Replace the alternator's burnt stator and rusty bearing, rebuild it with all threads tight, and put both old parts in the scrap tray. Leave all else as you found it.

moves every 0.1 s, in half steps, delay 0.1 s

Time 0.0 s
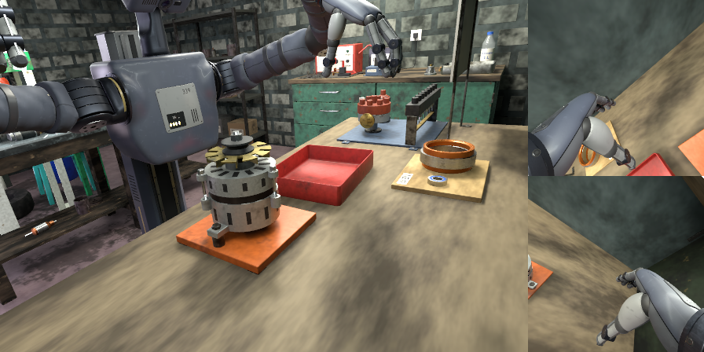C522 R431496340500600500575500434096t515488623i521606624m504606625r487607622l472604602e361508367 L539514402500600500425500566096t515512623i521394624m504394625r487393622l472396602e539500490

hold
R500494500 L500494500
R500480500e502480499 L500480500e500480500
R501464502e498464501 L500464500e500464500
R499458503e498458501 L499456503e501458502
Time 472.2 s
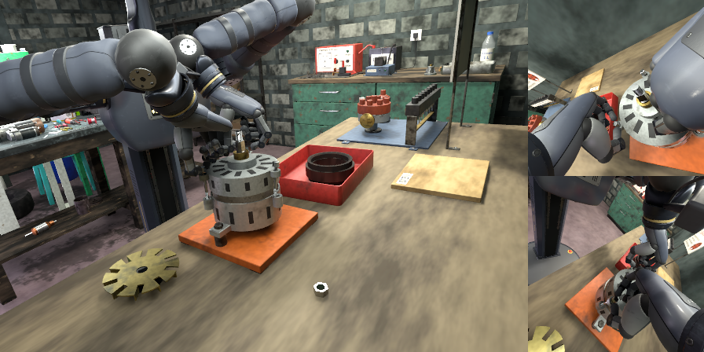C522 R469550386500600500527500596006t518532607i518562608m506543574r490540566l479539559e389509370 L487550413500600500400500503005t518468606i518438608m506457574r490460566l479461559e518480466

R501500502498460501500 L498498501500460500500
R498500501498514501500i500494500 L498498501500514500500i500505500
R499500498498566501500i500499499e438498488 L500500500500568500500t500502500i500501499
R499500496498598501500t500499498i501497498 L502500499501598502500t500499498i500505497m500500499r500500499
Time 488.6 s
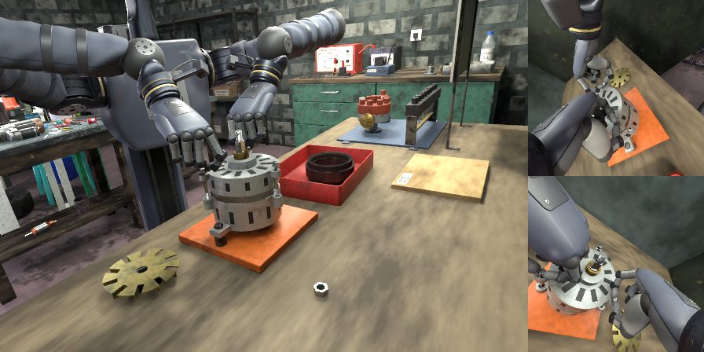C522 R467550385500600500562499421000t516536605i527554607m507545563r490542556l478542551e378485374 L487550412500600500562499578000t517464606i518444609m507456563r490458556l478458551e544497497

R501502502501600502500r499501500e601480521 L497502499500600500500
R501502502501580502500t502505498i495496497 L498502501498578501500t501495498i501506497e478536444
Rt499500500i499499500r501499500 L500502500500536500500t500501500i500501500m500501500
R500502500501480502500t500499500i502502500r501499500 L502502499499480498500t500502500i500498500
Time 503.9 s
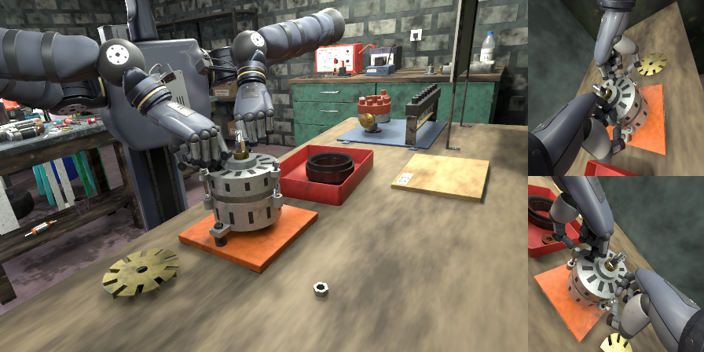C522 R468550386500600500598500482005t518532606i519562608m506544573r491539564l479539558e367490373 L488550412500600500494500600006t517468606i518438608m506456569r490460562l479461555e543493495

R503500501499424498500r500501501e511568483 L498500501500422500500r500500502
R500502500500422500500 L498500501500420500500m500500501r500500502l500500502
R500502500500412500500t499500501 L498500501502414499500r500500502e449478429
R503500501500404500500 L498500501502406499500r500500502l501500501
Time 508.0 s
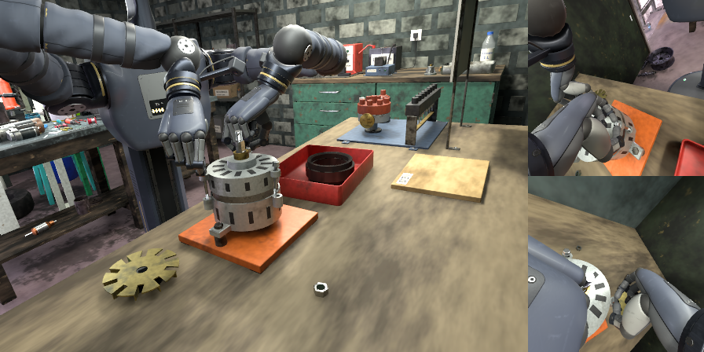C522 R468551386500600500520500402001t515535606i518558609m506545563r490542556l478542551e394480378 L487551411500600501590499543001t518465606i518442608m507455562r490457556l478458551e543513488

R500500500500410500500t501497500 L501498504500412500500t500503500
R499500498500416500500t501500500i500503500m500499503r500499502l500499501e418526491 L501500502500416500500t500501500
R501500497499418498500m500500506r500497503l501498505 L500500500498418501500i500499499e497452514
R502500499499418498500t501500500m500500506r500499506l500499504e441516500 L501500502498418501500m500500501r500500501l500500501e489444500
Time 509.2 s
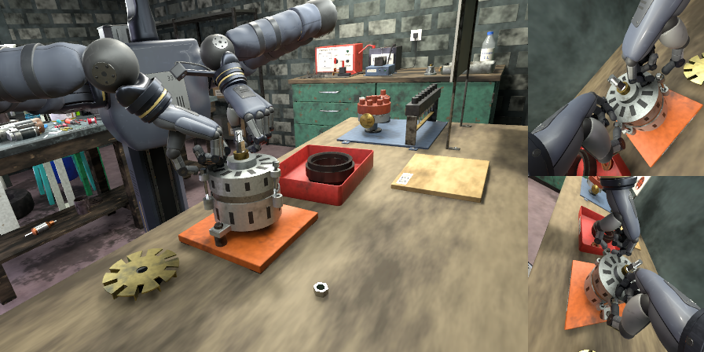C522 R468551385500600500589500546006t517532607i518562608m506543574r490540565l479539559e368502371 L487550412500600500434500575005t518468606i518439608m507456573r490459564l478460558e535488482

R503500503500398500500 L499502503502398499500l501500501
R503500503500394500500 L496500501502394499500r500501501e427474433
R501500504500392500500 L494500502503392501500e415446448
R499500504498394501500 L496498501502394499500e413442459
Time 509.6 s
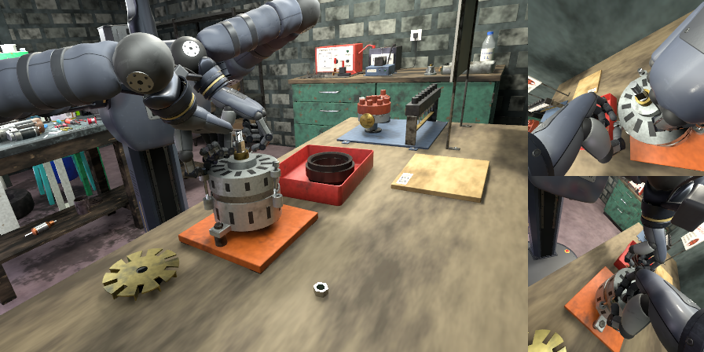C522 R469551386500600501532499595006t517532607i518562608m506543574r490540565l479539560e385508369 L487551413500600500400500508005t518468606i518439608m507456574r490459566l479460559e522484467

R499500503498428501500 L496498499500428500500e442468474
R501500502498470501500 L497498499500470500500
hold
hold
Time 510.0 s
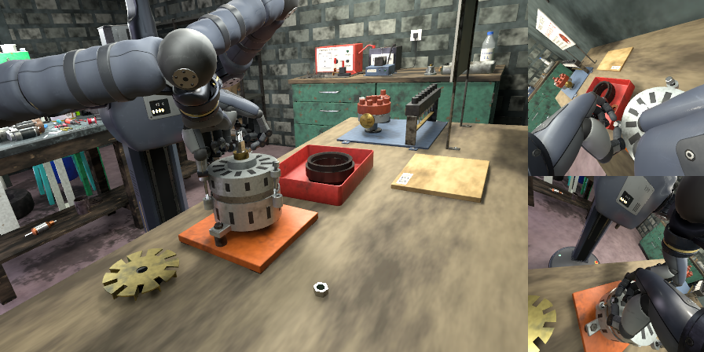C522 R469551386500600500489500599006t517532607i518562608m506543574r490540565l479539560e399508372 L487550413500600500406500465005t518468606i518439608m507456574r490460566l479460559e510476461

Rt501502500i500497500 Lt500497500i500502500
Rt500505500i500495500 Lt500495500i500505500
Ri500495500
Ri500495500 Li501505500
R500500500t500499499i500498499 Lt500502499i500502499
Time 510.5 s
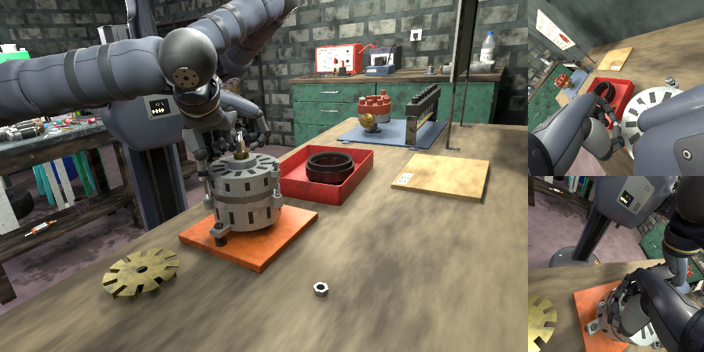C522 R469551386500600500489500599001t517535607i518558608m506543574r490540565l479539560e399508372 L487550413500600501406500465000t518464607i518442608m507456574r490460566l479460559e510476461

Rt501507494i502491494m500500498r500501499l500500498 Lt501494495i502508495m500500498r500500498l500500499
Rt502515490i503485489m500500497r500500497 L500502500t502486491i503514490m500500497r500500497l500500497
Rt502517489i504483488m500500497l501500497 Lt502483490i504517488m500500497r500500497
R499500498500502500500m500500497r500500497 L500500500500502500500m500500497r500500497l501499498
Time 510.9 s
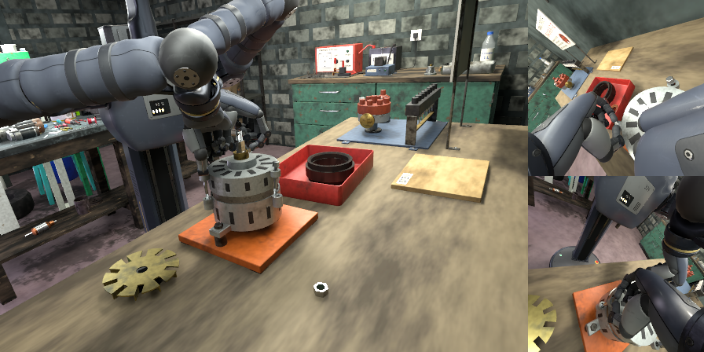C522 R469551386500600500489500599000t517536605i519557607m506543572r490540564l479539558e399508372 L487551413500600501406500465000t518464605i519443608m507456572r490460563l478460557e510476461

R499500498500524500500t503518489i503482488m500500497r500500497l501501497 L500500500500524500500t502483490i504519488m500500497r500500497l501499498
R499500498500550500500m500500497r500500497 L502500499500552500500m500500497l501499498
R499500498500566500500m500500497r500500497l500500498e441498489 L502502499500566500500m500500497r500499497l500500498
R499500498500570500500m500500497r500500497l500500498 L502502499500568500500
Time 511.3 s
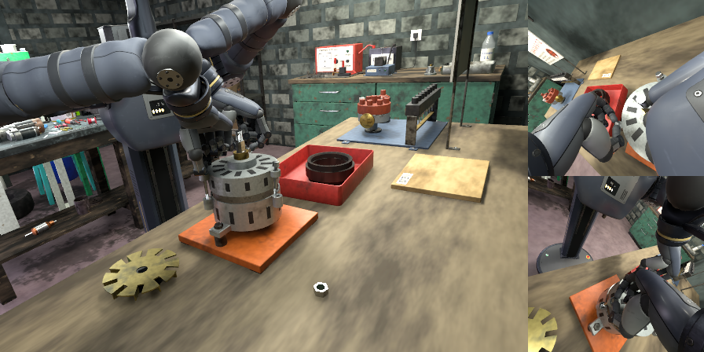C522 R469551386500600500514500599000t517536606i519557608m506543568r491540560l479540555e394509371 L487550413500600501400500490000t518464606i518443608m507456568r490460560l479459554e512475464

R499500496501570497500e432490495 L502502499500568500500t502482489i504518487m500500497r500499497l500500498e533488537
R499500496501570497500m500500497r499501498l500501498 L502502499500568500500
R499500498500570500500 L502502499501570502500m500500497r500499498l500499498
R499500498500570500500 L502502499501570502500
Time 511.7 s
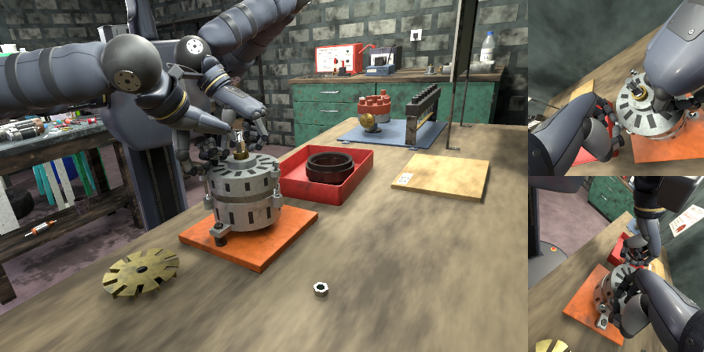C522 R469551386500600500562500579000t517536606i519557608m506544565r490541557l479540552e380507369 L487550413500600501409500541000t518464606i519443608m507456565r490458557l478459552e519473472

R497500499500570500500m500501499r500502499l500501499e447476506 L502502499498568501500e544508550
R497500499500568500500 L500502500500568500500m500499499r500499499
R497500499500568500500 L499502498500568500500
R497500499500568500500 L501502497500568500500e542522553
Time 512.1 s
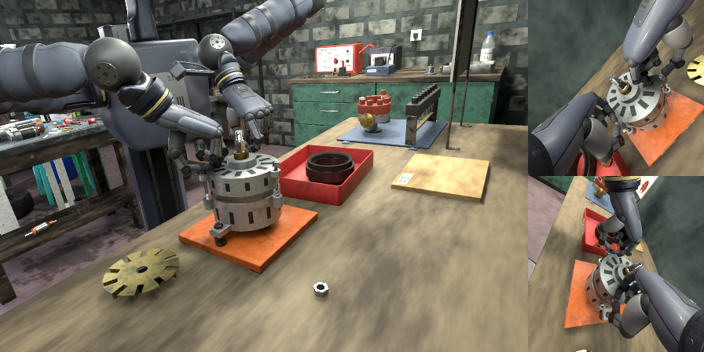C522 R469551385500600500593501537000t517536606i519557608m506544563r490542556l478541551e369502370 L488550412500600501442500581000t518464606i519443608m507455563r490457556l478458551e529475483

R498500501500570500500 L499502498500568500500
R498500501502570499500e495464508 L499502498500568500500
R498500501502570499500 L499502498501570502500
R498500501500570500500 L499502498501570502500
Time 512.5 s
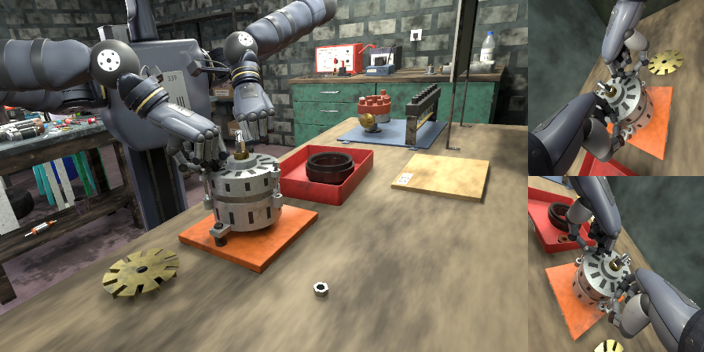C522 R468551385500600500599500486000t517536606i519557608m506544563r490542556l478541551e365496372 L488550412500600500490500600000t518464606i518443608m507455563r490457556l478458551e537481493

R499500503500570500500 L499502498500568500500e519526523
R499500503500570500500 L499502498500568500500
R499500503500570500500 L499502498500570500500
R499500503501570502500e563474505 L500502500500570500500
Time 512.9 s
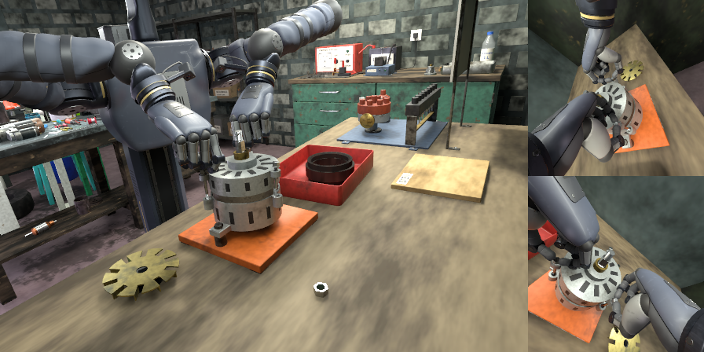C522 R468551385501600500579499438000t516536606i519557608m506544563r490542556l478541551e371491373 L488550412500600501541499591000t519464606i519443608m507455563r490457556l478458551e542487498

R499500503501570502500 L500502500500570500500
R499500503501568502500 L500502500501568502500
R499500503501546502500 L500502500499546503500
L500502500500520500500
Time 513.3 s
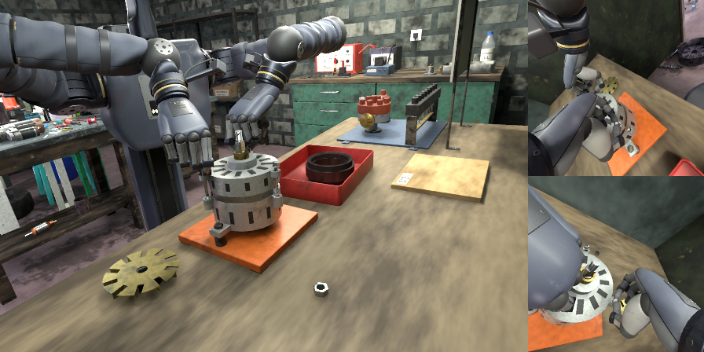C522 R468551386500600500540500408000t516536606i519557608m506544563r490542556l478541551e384486374 L487550411499600501579500561000t519464606i518443608m507455563r490457556l478458551e544498495

R499500503500504500500
Rt506518489i504481486m500501499
hold
R501500502t505515491i503484489 Lt501485491i504516488
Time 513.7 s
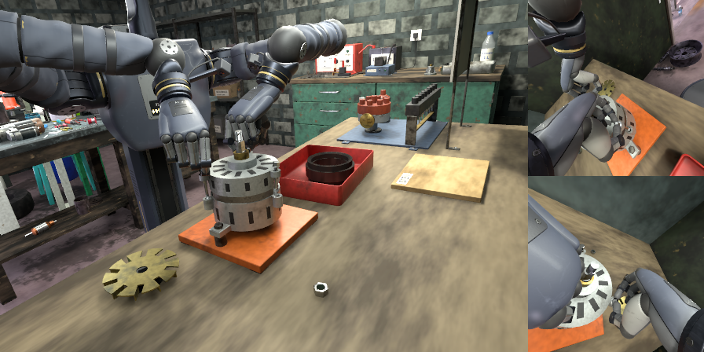C522 R468551386501600500536499407000t516537606i519557608m506545563r490542556l478541551e387486374 L487550411499600501582500557000t519464606i518443608m507455563r490457556l478458551e544500494

Rt502507497i501493496 Lt500493497i501508496
Rt500499500i500501500m500499501 Lt500501500i500499500
Rt500498500i500502500 Lt500502500i500498500
Rt500496500i500503500 Lt500504500i500497500
Rt500495501i500504500 L500500500t500504501i500496500
Rt500498500 Lt500502500
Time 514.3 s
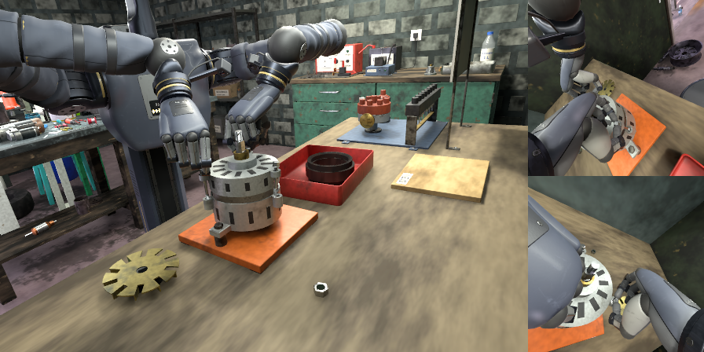C522 R468551386500600500536500407002t516535606i519559608m506544563r490542556l478541551e387486374 L487551411500600501582500557002t519466606i518441608m507455563r490457556l478458551e544500493

Rt501499500m500499505r500500503l500500503 Lm500501503r500501502l500501502
Ri499501500m500499507r500499504l500499503 Lt499500500m500501506r500501504l501503503
Rm500499507r500498507l501498506 Lm500500506r500503505l501502505
Rm500500506 Lm499500506r500501506
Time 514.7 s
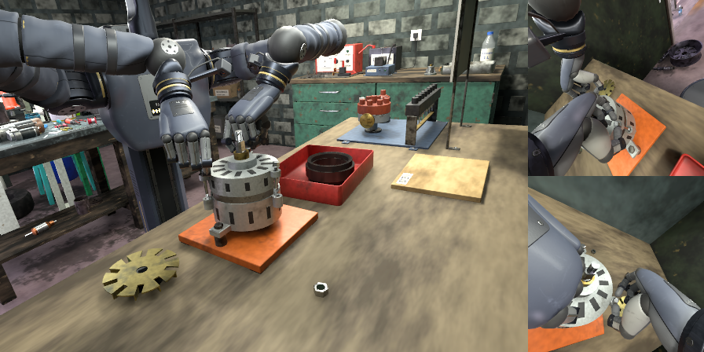C522 R468551386500600500536500407006t516532606i518562608m506543568r490542559l478541553e387486374 L487551411500600501582500557005t519467606i518438608m507456566r490458558l478460553e544500493

Rt501500500m500500502r500500503l500500503 Lt499501500m499500506l500500502
Rm500500502r500500502l500500502 Li500500499r500499503l500500502
Rr500500502 Lt500500501m500500502r500500502
Rm500501502 Lm500500501r500500502l500500502
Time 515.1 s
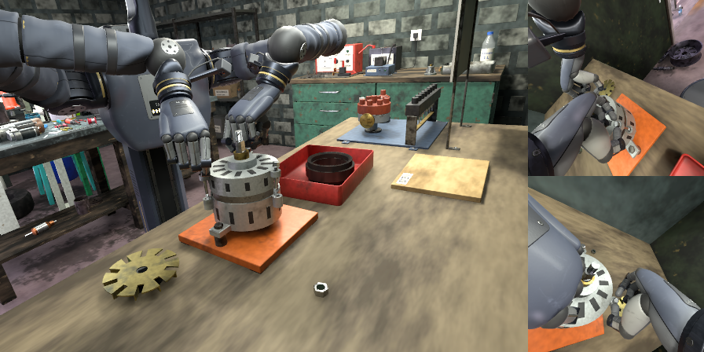C522 R468551386500600500536500407006t517532606i518562608m506543573r490541564l478540558e387486374 L487551411500600501582500557006t517468606i518438608m506456573r490459564l478461557e544500493

R500498500500498500500l500500501 L500498500500496500500
R500498500500474500500e474498499 L501498502500472500500t500500499l501500502e500468517
R500498500500442500500 L501500502499444498500t500500499e496438529
R497498499500426500500 L499498503499428498500
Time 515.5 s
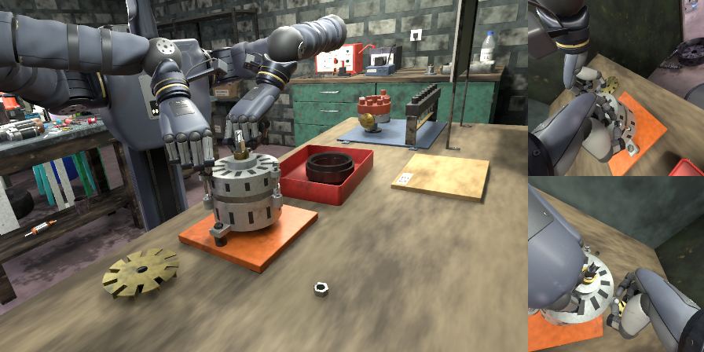C522 R468550386500600500549500413006t518532606i518562608m507544574r490541566l478539559e385486374 L488551411500600501573500569006t518468606i518438608m506456574r490459566l479461559e544498495

R497500499500426500500 L499498503500426500500
R499500498500430500500e444514499 L501500502501430502500e475430507
R503500497500432500500 L501500502500432500500e476448494
R502500499500430500500 L501500502500428500500e485478482
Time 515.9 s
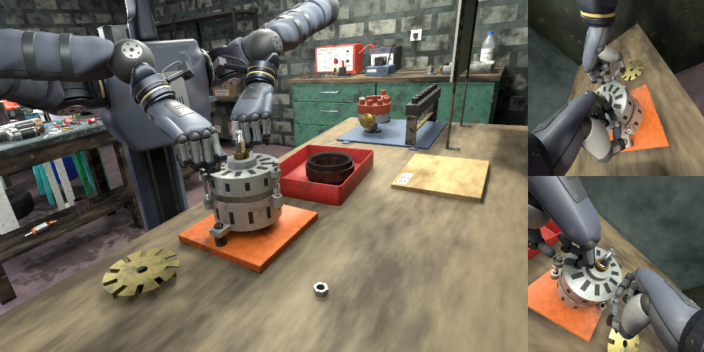C522 R468550386499600500587500451006t518532606i518562608m507544574r490541566l478539560e371490373 L488550412500600501527499596006t518468606i518438608m506456574r490459566l479461560e540482499

R502500499500428500500 L498500501500426500500
R501500497499426498500 L498500501500424500500
R501502497499424498500 L500498500500422500500
R502500499500422500500e512550487 L500498500500422500500e455470446
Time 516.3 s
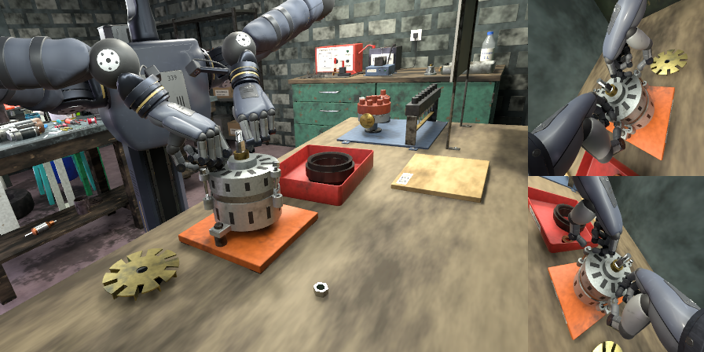C522 R468550385500600500600500504006t518532606i518562608m507544574r490541566l478539560e366494372 L488550412500600501472499596006t518468606i518438608m506456574r490459566l479461560e536477493

R503500501500420500500 L498500501500420500500
R501502502500412500500 L498500501502412499500
R501502502500404500500 L498500501502404499500e434482428
R503500501500396500500 L496502501500398500500
